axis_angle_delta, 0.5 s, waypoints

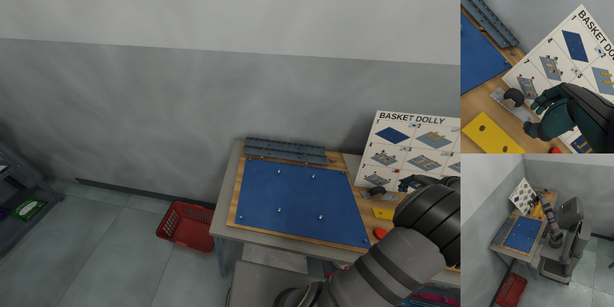R 444 -344 986, 0 0 -100, 100 0 0, 22, tips 14 24 103, 19 59 105, 5 59 104. Base. Head 11 45. Camera 19 174 1496, 69 14 -71, 19 -98 0

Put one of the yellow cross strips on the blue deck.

position: -2.5 -5.1 -5.1; rotation: -0.21 -0.96 0.21 0.4; gripper: 3.4; thumb: -0.1 -0.8 0.1; index: 0.0 0.4 0.1; middle: 0.0 0.4 0.1
base: 0.0 0.0 0.0
